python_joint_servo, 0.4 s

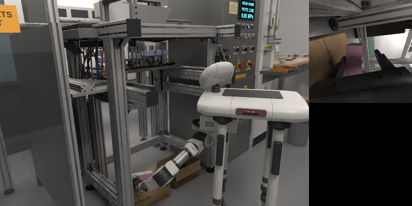R joints -67 74 132 96 95 -29 101, 800 10 217, 81 -55 -17, 19 -2 98, 78. Torso joints 127. Camera 2 1309 1189, 38 -89 -26, -92 -38 -3
arm.servo_j([-1.165, 1.296, 2.305, 1.676, 1.661, -0.515, 1.761])
arm.gripper.move(0.078)
torso.move(0.127)

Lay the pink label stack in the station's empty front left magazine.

arm.servo_j([-1.073, 1.270, 2.310, 1.584, 1.630, -0.552, 1.825])
